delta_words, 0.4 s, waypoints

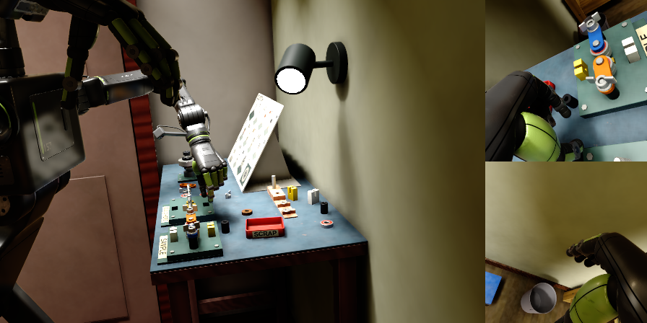R -140 44 481, -1 100 0, 100 1 -6, 96, tips 15 -12 123, 21 106 124, 4 106 125, -13 107 122, -28 104 102. L -123 377 1083, -1 100 0, -45 -1 89, 17, tips 15 -24 124, 16 -69 125, 6 -43 74, -10 -40 66, -22 -39 60. Base. Camera 459, -2 26 97, 100 8 0

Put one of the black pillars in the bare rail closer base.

R left 1 tipaway 0 L right 48 down 22 near 63 cw 11 open 1t500500500i500500500m500500500r500500500l500501500 B500500500
